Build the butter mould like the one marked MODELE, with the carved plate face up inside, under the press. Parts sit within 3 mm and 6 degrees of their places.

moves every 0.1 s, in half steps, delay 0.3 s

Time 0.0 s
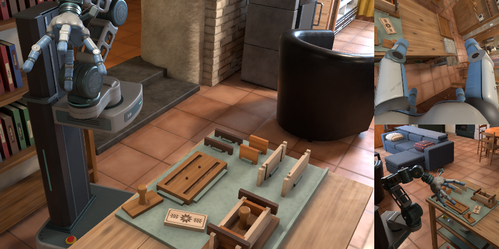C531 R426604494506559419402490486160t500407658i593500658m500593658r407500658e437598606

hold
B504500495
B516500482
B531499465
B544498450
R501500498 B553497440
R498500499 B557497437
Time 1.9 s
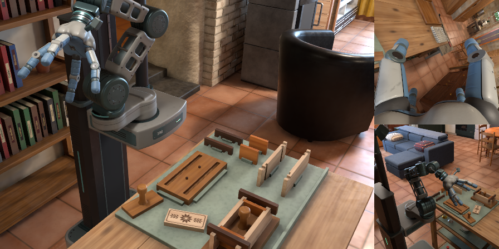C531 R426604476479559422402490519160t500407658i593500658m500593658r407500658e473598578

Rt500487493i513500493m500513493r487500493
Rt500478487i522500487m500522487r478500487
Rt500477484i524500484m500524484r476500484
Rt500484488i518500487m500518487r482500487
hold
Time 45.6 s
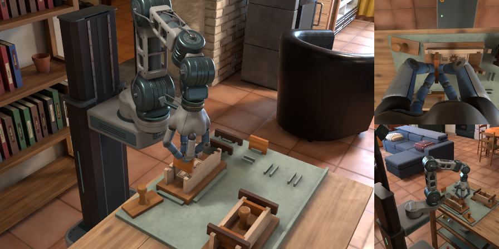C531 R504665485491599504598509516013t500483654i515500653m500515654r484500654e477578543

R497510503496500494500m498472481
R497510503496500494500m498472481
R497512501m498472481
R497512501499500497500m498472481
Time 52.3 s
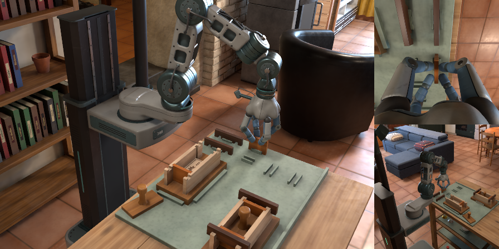C531 R567682537500600500599500517026t500476656i521500656m500521656r477500655e509579556

Rt500510500i496500500r505500500
Rt500505500i496500500
Rt500505500i496500500m500496500r504500500
Ri496500500m500496500r504500500
Ri496500500m500496500r505500500
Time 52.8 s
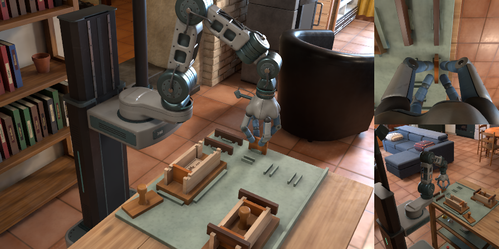C531 R567682537500600500599500517026t500478657i523500657m500523657r477500657e509579556

Rt500504498i495500498m500495498r505500498
Rt500511494i483500491m500484491r516500491
R500496500t500516491i476500486m500477486r523500486
R498480499t500513493i480500488m500481489r518500489
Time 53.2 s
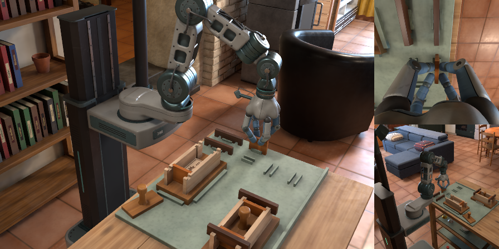C531 R567682537500600500599500517018t500482658i520500658m500519657r481500658e509579556

R495460496i482500490r516500491
R471444484i481500489r517500490
R448436472
R427440461
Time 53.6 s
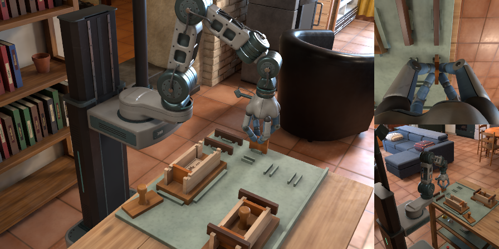C531 R567681537500600500599500517013t500484656i517500656m500517656r484500656e508579557

R416448455
R410458453502500501500
R407462450
R407466450
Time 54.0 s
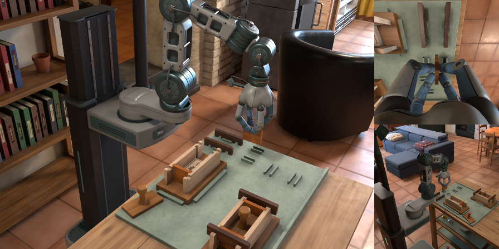C531 R558669532501600500599500517013t500484656i517500656m500517656r484500656e495578558

R407470450500500500500
R410478453
R418486456
R435504466
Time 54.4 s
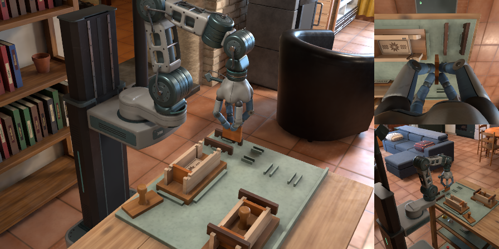C531 R539660521501600500599499517013t500484656i517500656m500517656r484500656e479579560

R454518474
R473524485
R489522494
R500514500
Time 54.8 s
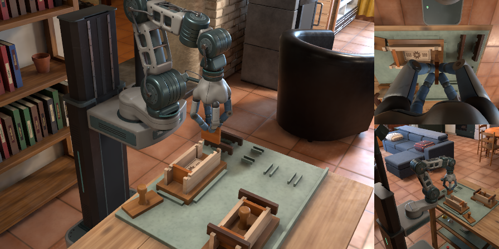C531 R523657513502600500599498517013t500484656i517500656m500517656r484500656e470581563

R502506501500500500500
hold
hold
hold
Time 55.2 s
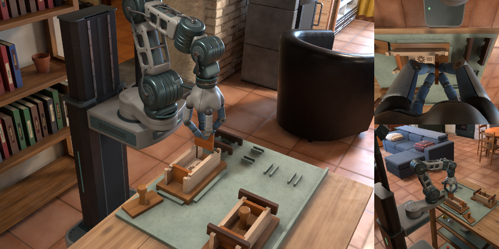C531 R518662511501600500599499517013t500484656i517500656m500517656r484500656e470581562

R503498499503500503500
R506498496506500508500
R509500492507498511500t500513493i480499488m501481489r517499490
R508504494508498509500
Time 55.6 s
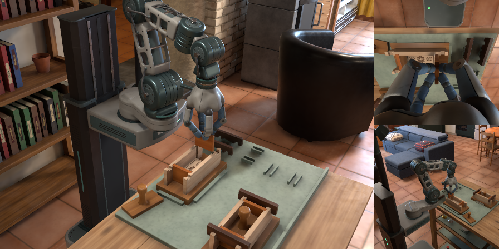C531 R519662511501600501599499517013t500484656i517500656m500517656r484500656e470581562

R505506497504498506500
R503508499501500503500
R502508501
R503508499
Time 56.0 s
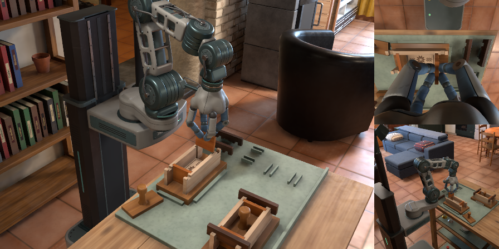C531 R520662510495600506598504518013t500485656i517500656m500517656r484500656e475579557

R501508498
R500510500499500497500
R497510501496500494500
R495510503496500492500
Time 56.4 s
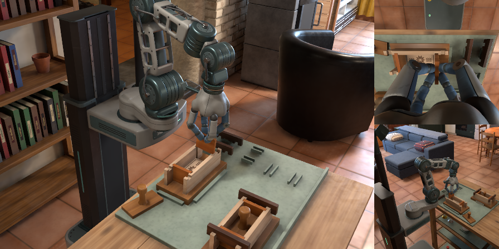C531 R520664510494600506598505518013t500485656i517500656m500517656r484500656e476579556

R494510504496500492500
R497510503494500494500i479499488m501481489r517499490
R497510503494500494500
R497510503497500495500i479499488m501481489r517499490
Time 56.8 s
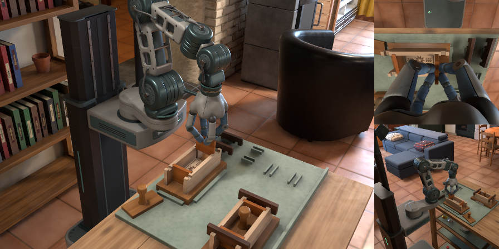C531 R520666510498600504598502518013t500485656i517500656m500517656r484500656e474579557

R496510501499500496500i479499488m501481489r517499490e498502512
R497512501499500497500i479499488m501481489r517499490
R499512502i479499488m501481489r517499490
R500512500i479499487m501481489r517499490
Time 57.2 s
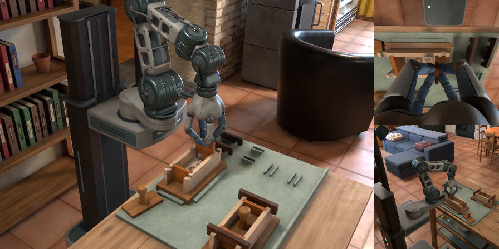C531 R519669510502600501598498518013t500485656i517500656m500517656r484500656e471580560

R501510498i479499487m501481489r517499490
R500510500i479499487m501481489r517499490
R500512500i479499488m502481489r517499491
R500512500i479499488m502481489r517499491
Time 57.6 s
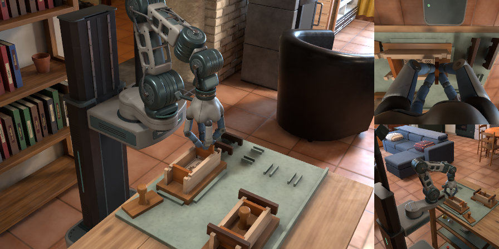C531 R519671510503600500598497518013t500485656i517500656m500517656r484500656e472580561

R500512500i479499487m502481489r517499490
R500510500i479499487m502481489r517499490
R500510500i479499487m502481489r517499490
R500512500i479499488m502481489r517499490
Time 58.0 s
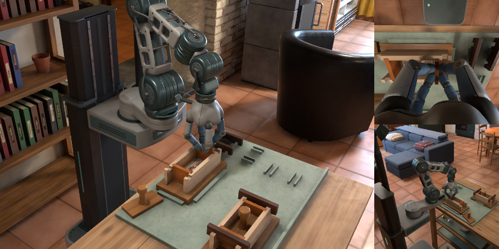C531 R519674510502600500598498518013t500485656i517500656m500517656r484500656e473580560

R500512500i479499487m502481489r517498490
R500512500i479498487m502481489r517498490
R500510500i479498487m502481489r517498490
R500508500i479498487m502481489r517498490
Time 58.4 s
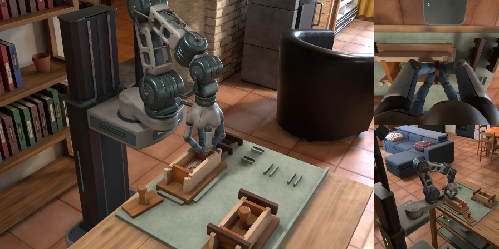C531 R519676510502600500598498518013t500485656i517500656m500517656r484500656e474580559

R500506500i479498488m502481489r517498490
Ri479498487m502480488r518498490
Rt500513493i478498487m502480488r518498490
Ri478498487m502479488r518498490
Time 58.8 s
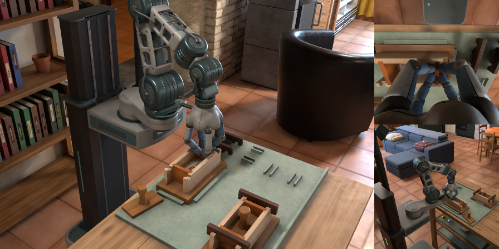C531 R519678510503600500598497518013t500485656i517500656m500517656r484500656e474579558

Rt500514493i478498487m502479488r519498490
Rt500511495i482499490m501483491r515499492
R500502500t500504498i493499497m501493497r506499497
R500498500t500499500i501500500m500501500r499500500
Rt500497500i503500500m500503500r497500500
R500496500t500495500i504500500m500505500r495500500
R500494500t500492500i507500500m500507500r492500500
R500488500t500491501i508500501m500508501r492500501
R499476502t500495501i505500501m500504501r495500501
R502462507i502500501
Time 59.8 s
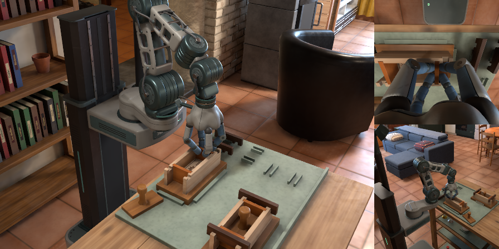C531 R519677510502600500598498518020t500481656i520500656m500520656r481500656e474580558

R516460535
R534466564
R545486586499500502500
R548506592
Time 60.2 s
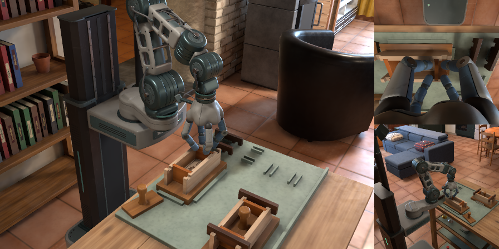C531 R519672511503600500598497518034t500474657i527500657m500526657r474500657e472580560

R537520573501500503500
R525526551e494496466
R518526535501502503500e485490430
R515528530e492486423
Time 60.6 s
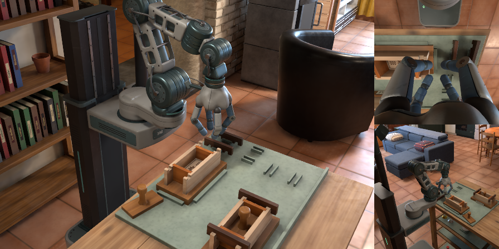C531 R527669527502600499598498518034t500474657i527500657m500526657r474500657e469583567

R515536526e507482427
R510546520e521482437
R503542509e525486458
R501532504e519492475
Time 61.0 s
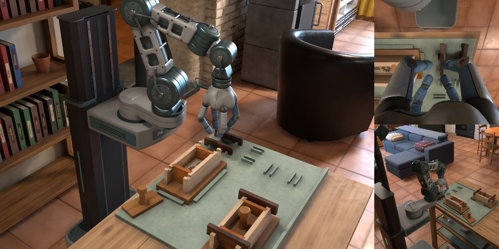C531 R532674536500600499599500517033t500474657i527500657m500526657r474500657e469581557

R501516503
hold
hold
R499506497
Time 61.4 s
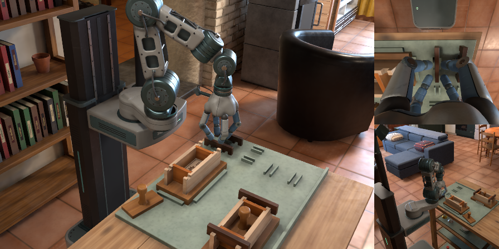C531 R533682539500600500599500517033t500474657i527500657m500526657r474500657e473578547

R499512497
R501518498e514498490
R500522500e518496485
R498520499e515498488
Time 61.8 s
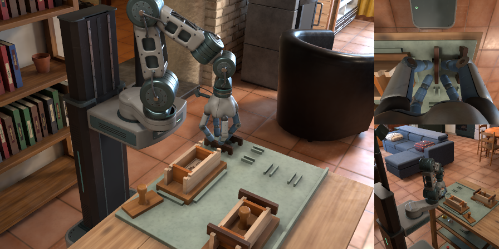C531 R533684539500600500599500517033t500474657i527500657m500526657r474500657e474578547

R500514500
hold
R500502500
hold
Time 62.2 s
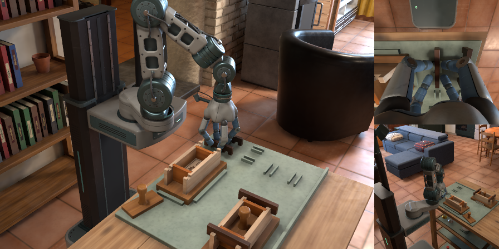C531 R533687539500600500599500517033t500474657i527500657m500526657r474500657e477578545

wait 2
Rt500510500i490500500m500490500r510500500
Rt500505498i491500497m500492497r508500497
Rt500503500i496500500m500497500r503500500
Rt500501499i498500499m500498499r501500499
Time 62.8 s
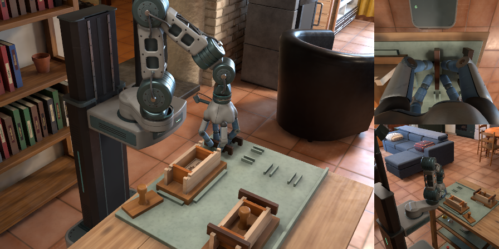C531 R533689539500600500599500517033t500474657i527500657m500526657r474500657e477578544

Rt500512495i485500493m500484493r515500493
Rt500521489i471500483m500471483r529500483
Rt500523486i466500477m500466477r534500477
Rr532500479
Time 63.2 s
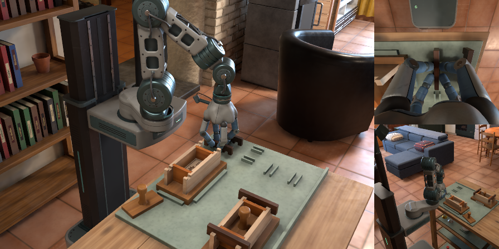C531 R533689539500600500599500517023t500479657i521500657m500521657r479500656e477578544

R500490500t500521488
R499472497i468500478e477500492
R494450487e458500486
R485432470e445500482
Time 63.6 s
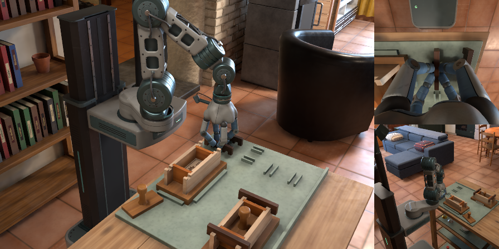C531 R533689539500600500599500517015t500483655i517500656m500517656r483500655e477578544

R478424451e441502487
R471426436e445502494
R467436428
R466450425502498501500
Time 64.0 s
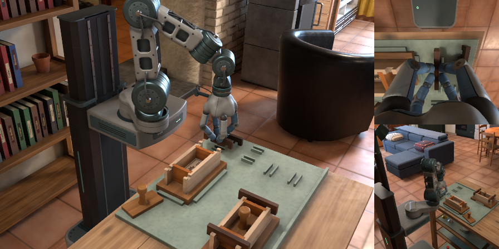C531 R532679536500600500599500517015t500483655i517500656m500517656r483500655e469578542

R471472434
R479500449
R487518468
R494524487
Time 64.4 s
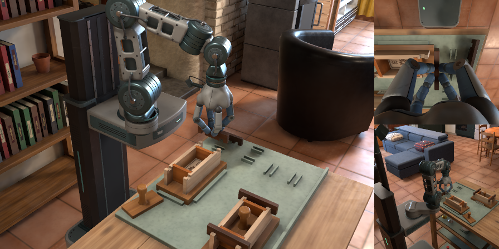C531 R525666522501600501598499517015t500483655i517500656m500517656r483500655e460578542

R497518497
hold
hold
hold
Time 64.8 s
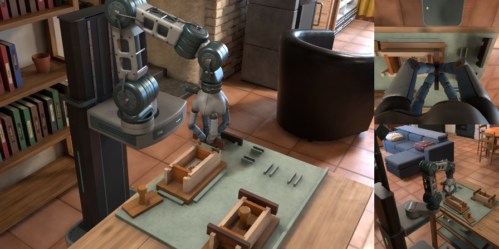C531 R522668514500600501598499518015t500483655i517500656m500517656r483500655e460578541

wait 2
R500500500498502499500
R499502502499502497500
R499504502499502497500
R499506502
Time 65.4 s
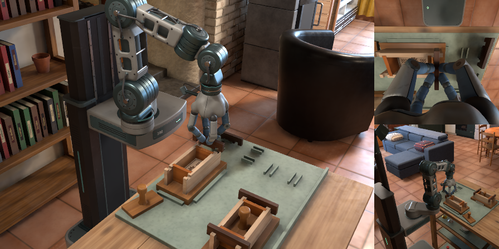C531 R522669514500600501598500518015t500483655i517500656m500517656r483500655e460578541

R500508500
R500510500
R500510500
R500510500
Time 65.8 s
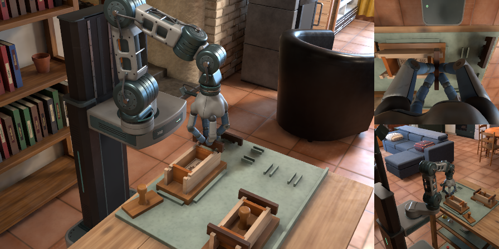C531 R522670514502600500599498516015t500483655i517500656m500517656r483500655e459578542

R500510500
R500510500
R500508500
R500508500
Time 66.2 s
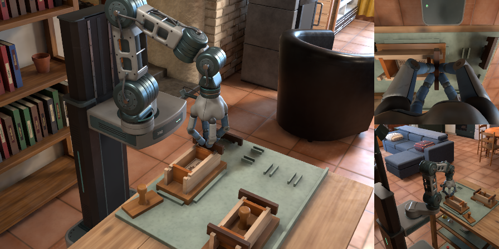C531 R522672515502600500599498516015t500483655i517500656m500517656r483500655e460578541

R500508500
hold
Rt500520489m500467477
hold
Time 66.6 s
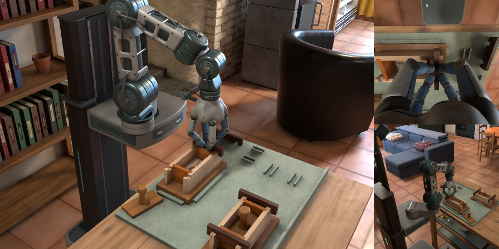C531 R522674514502600500599499516015t500483655i517500656m500517656r483500655e461578541

hold
R500502500t500510495i483500490m500482490r517500491
R500500500t500500499i501500500m500501500r501500500
Rt500498500i502500500m500502500r498500500
R500498500t500496500i504500500m500504500r496500500
R500498500t500496500i503500500m500503500r495500500
R500494500
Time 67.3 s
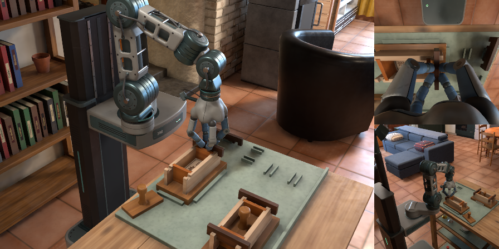C531 R522674514501600500599499516018t500482655i519500656m500519656r482500656e461578541

R499478502i502500500
R505462510t500498501i503500500m500503500r498500501
R521462539t500497501i504500500m500504500r497500501
R538472569t500496502i503500501m500504501r496500502
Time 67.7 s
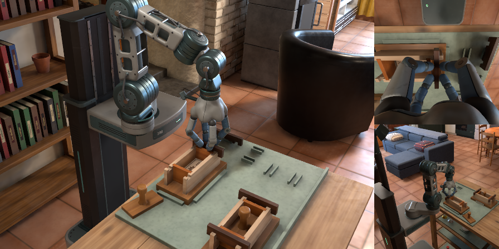C531 R522673515502600500599499516026t500477655i522500656m500523656r477500656e461578541

R551490588i503500501r497500501
R553506593t500498501r498500501
R553520593
R552528593502498501500m500501500r499500500
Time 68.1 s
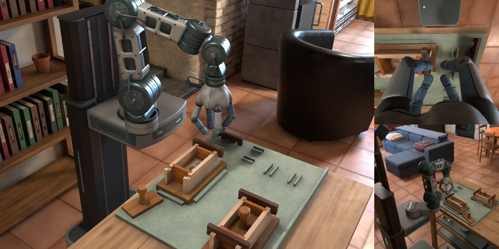C531 R527666524502600499599498516033t500474657i526500657m500526657r474500657e459578542

R546538585
R539546572502498501500
R528552549
R516552528
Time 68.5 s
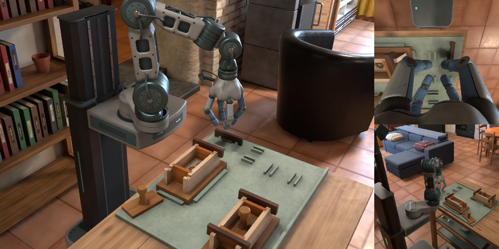C531 R538670544501600500599499517035t500473657i527500657m500527657r473500657e469578542

R507542511
R501528503500500500500
R500514500
hold
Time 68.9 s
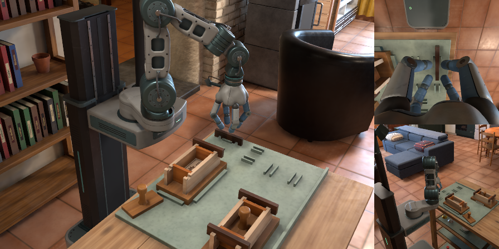C531 R543681553500600500598500517036t500473657i527500657m500528657r473500657e481578544

hold
hold
R499506497
R499510497
R501516498
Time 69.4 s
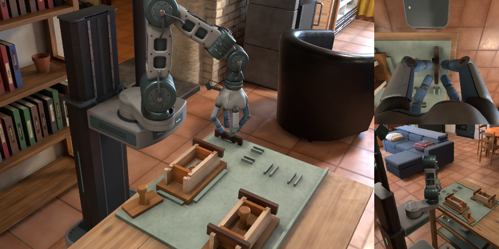C531 R543683553500600500598500517036t500473657i527500657m500528657r473500657e484578545

R500520500
R500520500
R500514500
hold
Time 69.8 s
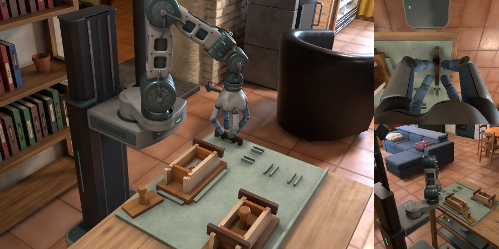C531 R543685553500600500598500517036t500473657i527500657m500528657r473500657e485578545

R500502500
hold
hold
Rt500511500i489500500m500489500r511500500
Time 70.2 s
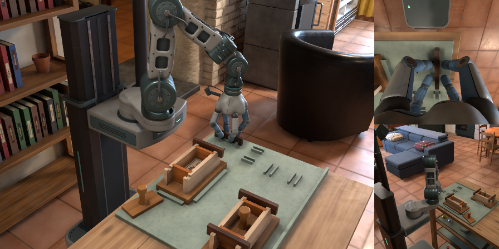C531 R543688553500600500598500517036t500473657i527500657m500528657r473500657e488578545

Rt500506498i491500497m500491497r509500497
Rt500503500i497500500m500497500r503500500
Rt500500501i501500500m500499500r501500500
Rt500510497i487500495m500487495r513500495
Rt500519490i473500485m500473485r527500485
Rt500524485i465500476m500465476r535500476
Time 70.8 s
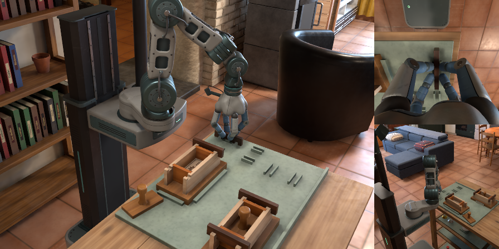C531 R543689553500600500598500517023t500479657i521500656m500521656r480500656e488578545

Rt500521487i468500479m500468478r532500478
R500490500t500519488i469500479m500469479r530500479
R498470499t500520488r531500479
R493446489m500468478r531500478
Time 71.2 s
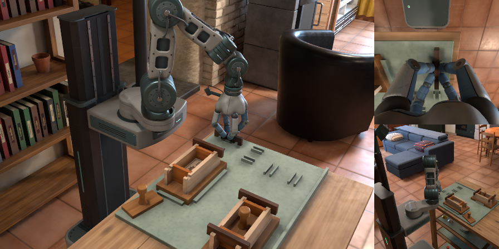C531 R543689553500600500598500517016t500483656i518500656m500518656r483500656e488578545

R485428474
R473424455i468500478
R460432436
R450448420
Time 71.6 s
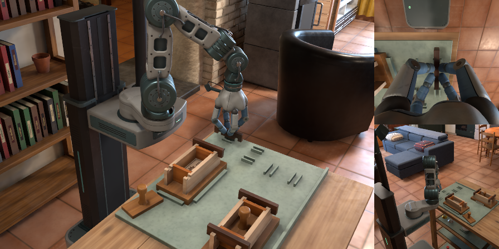C531 R543683552500600500598500517015t500483656i517500655m500517656r483500656e483578545

R445462412502502501500
R443472410
R443478410e456500498
R443482410
